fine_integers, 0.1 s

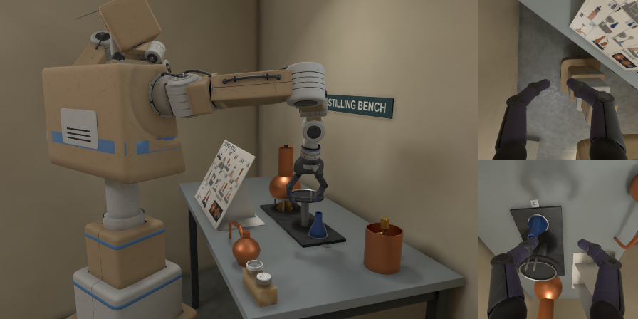R 378 -434 161, 14 16 -98, -75 66 0, 66, tips 0 -41 146, 0 41 147. L 405 278 352, 0 0 -100, 0 -100 0, 26, tips 0 22 146, 0 -21 147. Base. Camera -628 -974 525, 76 61 -21, 63 -78 -1
37840,-43353,16115,-12181,26851,1277,6566,0,-4145,14643,0,4080,14661,40545,27804,35156,31409,61,39,2638,0,2195,14580,0,-2103,14672,0,0,0

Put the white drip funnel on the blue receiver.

36350,-41984,16442,-12916,26914,1197,6629,0,-4224,14630,0,4118,14663,40557,27808,35154,31409,61,57,2617,0,2204,14578,0,-2026,14668,-4,2,-6
